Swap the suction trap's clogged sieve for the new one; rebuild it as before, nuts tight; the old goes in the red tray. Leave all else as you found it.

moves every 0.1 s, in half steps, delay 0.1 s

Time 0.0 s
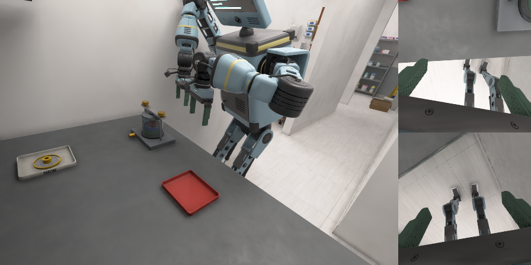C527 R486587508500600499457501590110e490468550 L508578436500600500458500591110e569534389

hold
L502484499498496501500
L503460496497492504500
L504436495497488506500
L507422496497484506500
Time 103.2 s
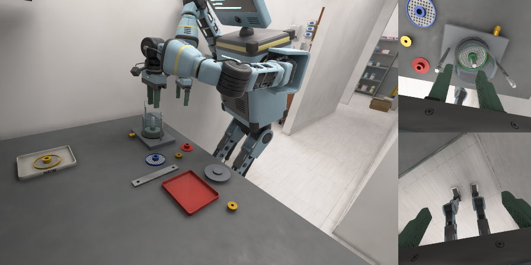C527 R486587508500600499457501590110e490468550 L461573446500600500435500576037e530531413

L497524515
L497508504
hold
hold
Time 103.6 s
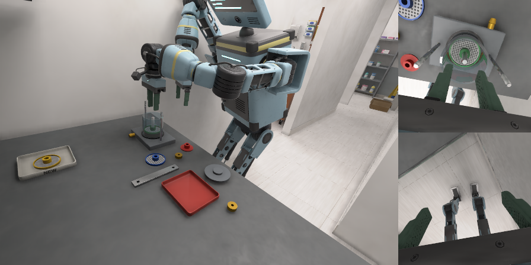C527 R486587508500600499457501590110e490468550 L459578450500600500435500576037e528533416

L500526500
L500552500
L502566499
L499566498
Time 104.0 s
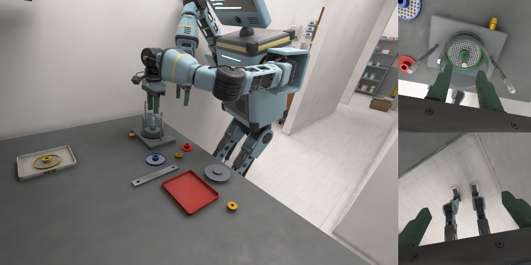C527 R486587508500600499457501590110e490468550 L459584451500600500435500576037e528536416

L500564500e503524501
L500558500
L499546498
L500534500
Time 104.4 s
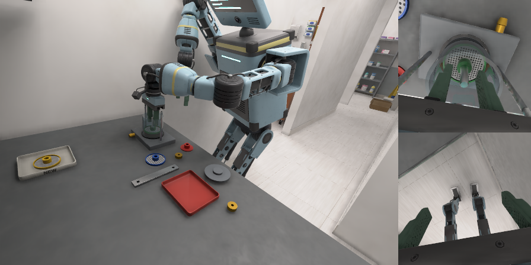C527 R486587508500600499457501590110e490468550 L459598450500600500435500576037e529543416

L500520500
L500506500
hold
L500500500500500500463
L500500500
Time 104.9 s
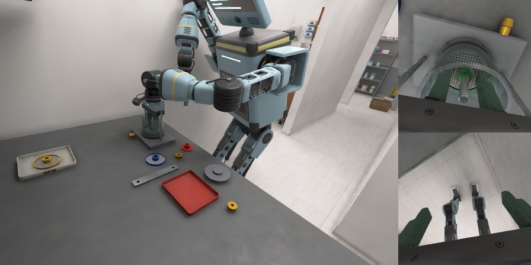C527 R486587508500600499457501590110e490468550 L459602450500600500435500576037e529545417

hold
hold
L500496500
L500474500
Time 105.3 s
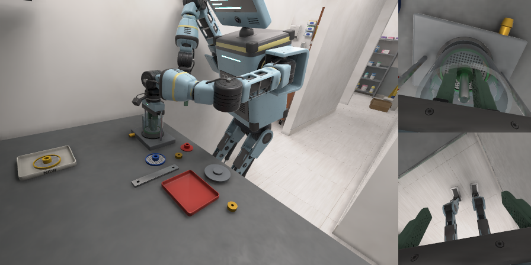C527 R486587508500600499457501590110e490468550 L459602450500600500435500576024e529545417

L500452500
L500440500
L500438500
L500436500
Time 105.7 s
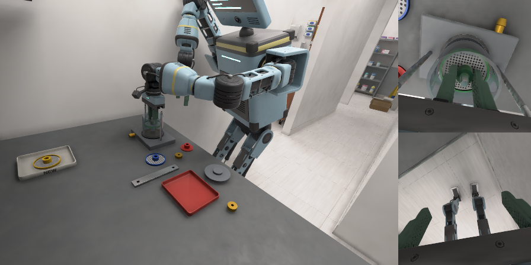C527 R486587508500600499457501590110e490468550 L459594450500600500435500576024e529541416

L500438500e496464497
L500434500e497460499
L504434498
L518442491
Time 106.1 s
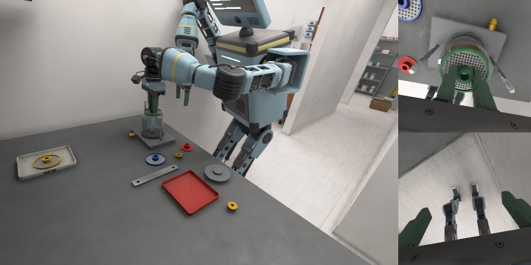C527 R486587508500600499457501590110e490468550 L459579450500600500435500576024e528534416

L536460479
L557476463500498500500
L574492452
L585502446
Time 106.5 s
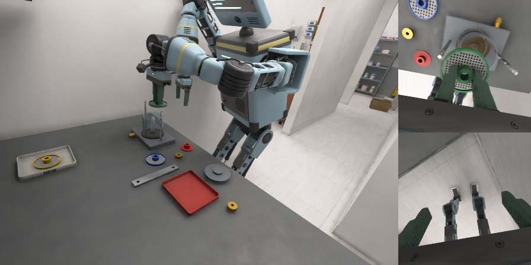C527 R486587508500600499457501590110e490468550 L467570446499600500434500575024e534530409

L591506445e584506437
L587526447e586510445
L578548450
L571566455
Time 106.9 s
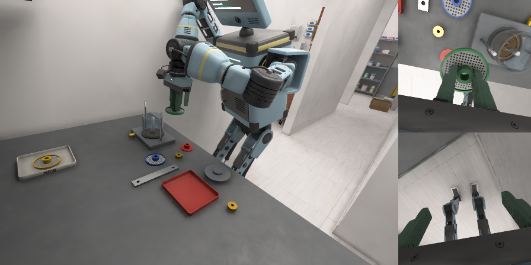C527 R486587508500600499457501590110e490468550 L486572434499600500434500575024e552532396

L566576458
L563578460
L563578460
L558578465
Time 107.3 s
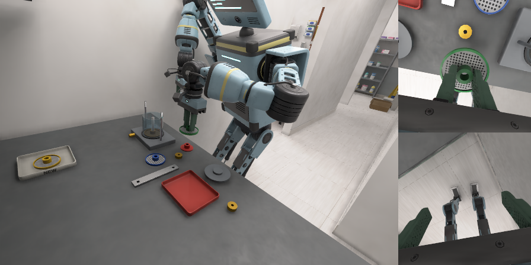C527 R486587508500600499457501590110e490468550 L501588424500600500434500575024e570539389

L553578467
L535572477
L519562488e518512500
L506546494e503508501
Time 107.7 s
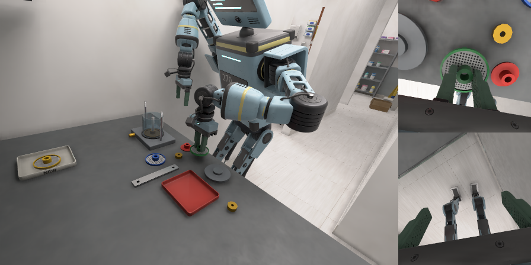C527 R486587508500600499457501590110e490468550 L512605418500600500434500575024e583544388

L502532499
L500516500
hold
hold
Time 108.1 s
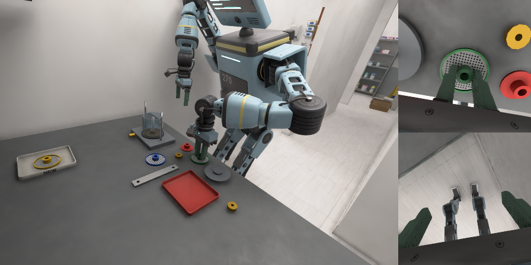C527 R486587508500600499457501590110e490468551 L513612417500600500434500575024e584545388

hold
L500502500500500500513
hold
hold
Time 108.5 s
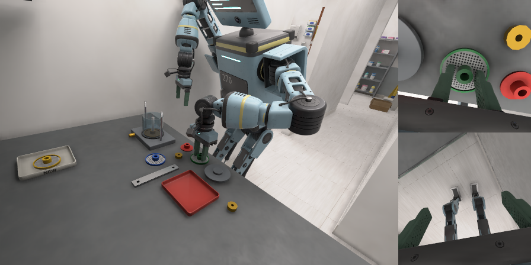C527 R486587508500600499457501590110e490468551 L513613417500600500434500575037e584545388

hold
L498484501
L496458502
L486436507
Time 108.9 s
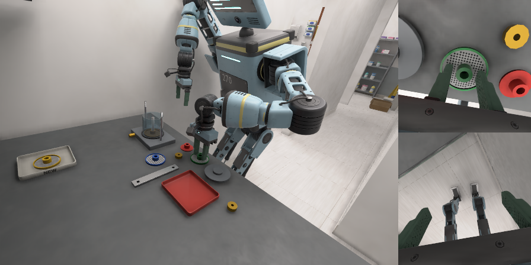C527 R486587508500600499457501590110e490468551 L513610417500600500434500575037e584545388

L470428520
L454426529
L445428533
L441430538e429476515
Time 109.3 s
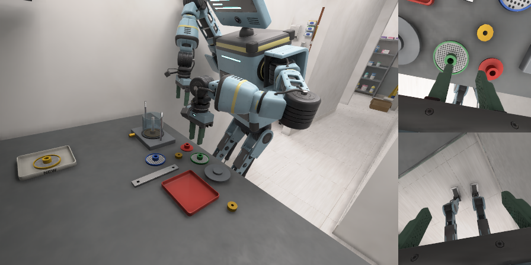C527 R486587508500600499457501590110e490468551 L505594422500600500434500575037e577541388

L441432538
L440432536
L441436538
L434446542
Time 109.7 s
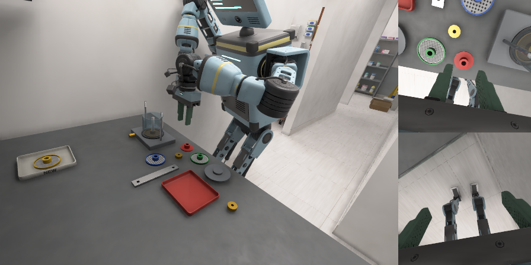C527 R486587508500600499457501590110e490468550 L492579430500600500434500575037e561536392

L427466546
L420484549
L416494551e423488555
L422504550e431488557
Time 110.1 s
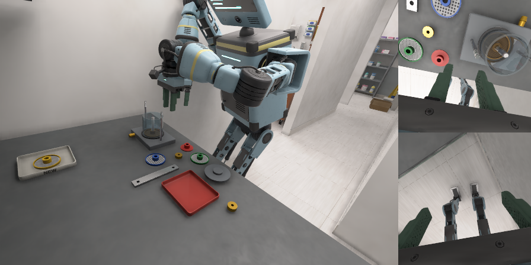C527 R486587508500600499457501590110e490468550 L475572440500600500434500575037e543533402

L429508545
L442516535
L462532522
L481530510
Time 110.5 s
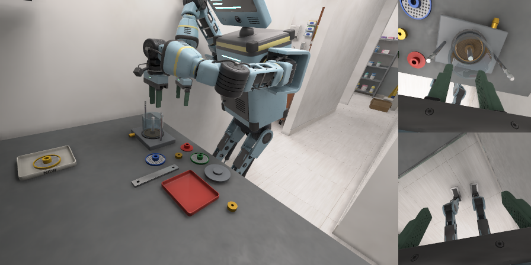C527 R486587508500600499457501590110e490468550 L461575449500600500434500575037e530531414

L493514504
hold
hold
hold
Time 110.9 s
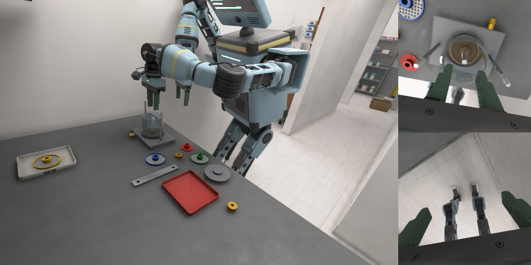C527 R486587508500600499457501590110e490468550 L459578450500600500434500575037e528533416

L500524500
L500548500
L501562497
L499562498
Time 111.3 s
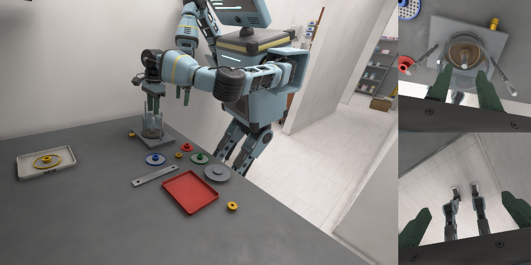C527 R486587508500600499457501590110e490468550 L459585450500600500434500575037e528536416

L500562500
L501560502e503524501
L500558500
L501554497
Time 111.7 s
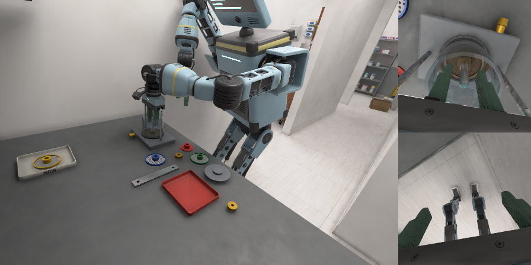C527 R486587508500600499457501590110e490468550 L459600450500600500434500575037e529544417

L500540500
L500530500
L500518500
hold
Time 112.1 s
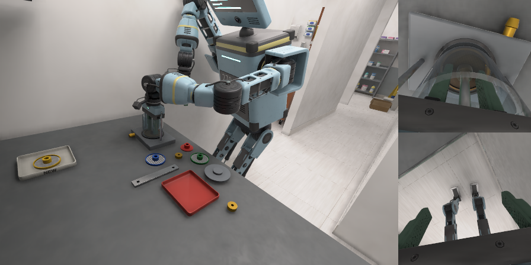C527 R486587508500600499457501590110e490468551 L459607450500600500434500575037e529547417

hold
L500500500500500500463
hold
hold
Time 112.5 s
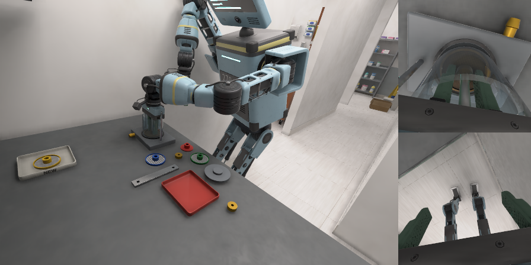C527 R486587508500600499457501590110e490468550 L459607450500600500434500575025e529548417

hold
L500494500
L500470500
L500442500
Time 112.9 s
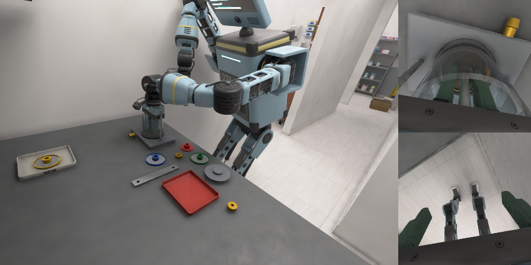C527 R486587508500600499457501590110e490468550 L459606450500600500434500575024e529547417

L500426500
L500422500e494458494
L500422500e495456496
L501426502e496460497
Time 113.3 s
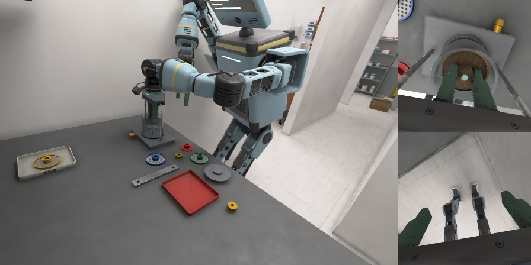C527 R486587508500600499457501590110e490468550 L459590450500600500434500575024e529540416

L500426500
L501434497
L508444485
L519458467
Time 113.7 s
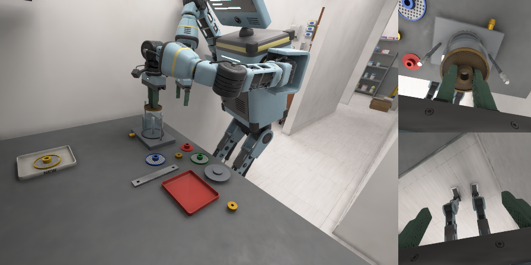C527 R486587508500600499457501590110e490468551 L460574450500600500434500575024e528532415

L532476445
L542492426
L549500413
L552502409e565498447
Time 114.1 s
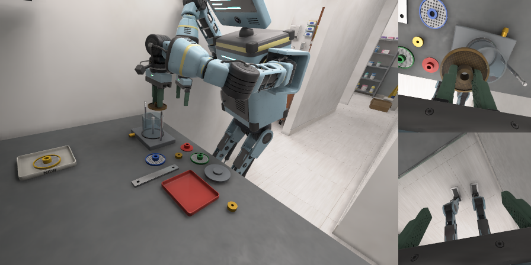C527 R486587508500600499457501590110e490468551 L469570434500600500434500575024e539531405

L550510410
L550520410
L549536413
L545542415
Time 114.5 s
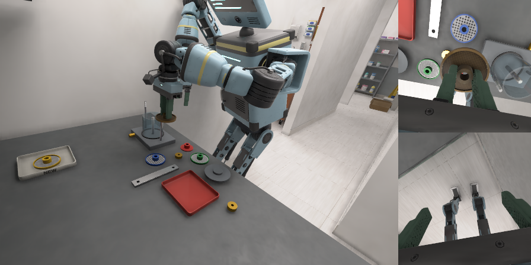C527 R486587508500600499457501590110e490468550 L479573416500600500434500575024e550532397

L546546417
L547546418e559510475
L546546419e559508480
L545544418e553510485
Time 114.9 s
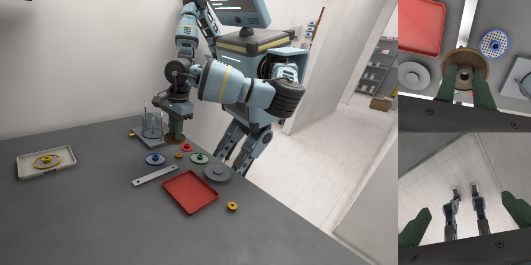C527 R486587508500600499457501590110e490468550 L489583398500600500434500575024e564535391

L544544420e548510488
L542544426
L536538436
L527526449
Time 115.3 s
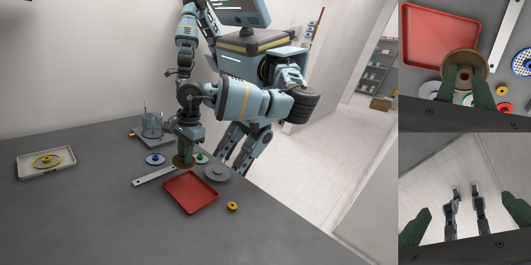C527 R486587508500600499457501590110e490468550 L499593381500600500434500575024e575538388

L517516473
hold
hold
hold
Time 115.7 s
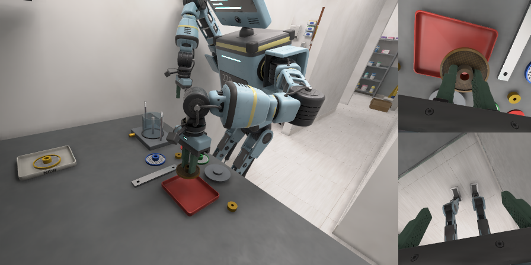C527 R486587508500600499457501590110e490468550 L502596376500600500434500575024e578539388

L510520481
L521542466
L519554472
L509556484
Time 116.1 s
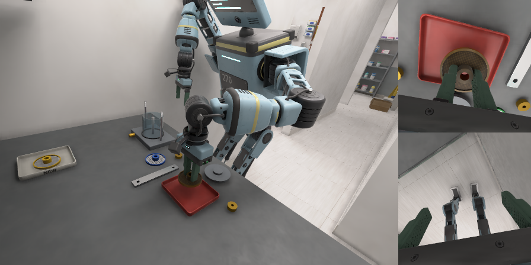C527 R486587508500600499457501590110e490468550 L504602371500600500434500575024e580540388

L503548494
L502532499
L500516500
hold
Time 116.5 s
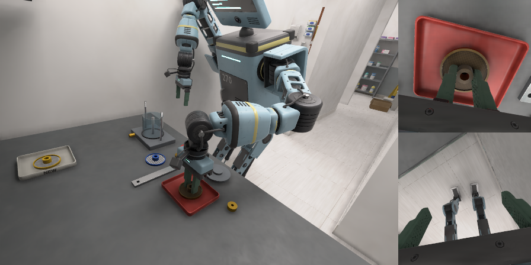C527 R486587508500600499457501590110e490468550 L505611370500600500434500575024e580544388

hold
L500500500500502500513
hold
hold
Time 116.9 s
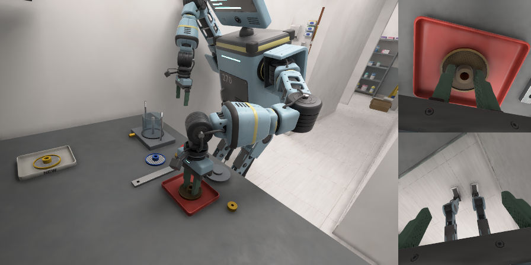C527 R486587508500600499457501590110e490468550 L505611370500600500435500576037e580544388

hold
L500494500
L502474499
L505454493
L517452477e512474493
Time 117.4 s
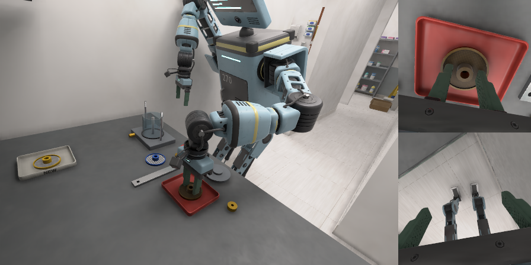C527 R486587508500600499457501590110e490468550 L505609370500600500435500576037e580543388

L531464461
L544476443
L553486429
L557488424
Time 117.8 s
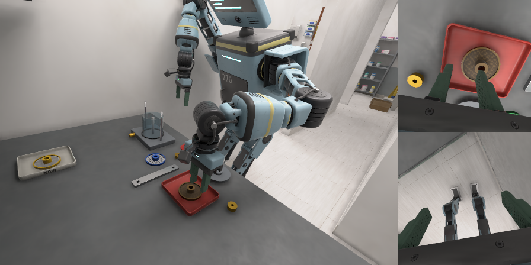C527 R486587508500600499457501590110e490468550 L512601362500600500435500576037e585539387

L557488424
L556488427
L552490432
L543492441
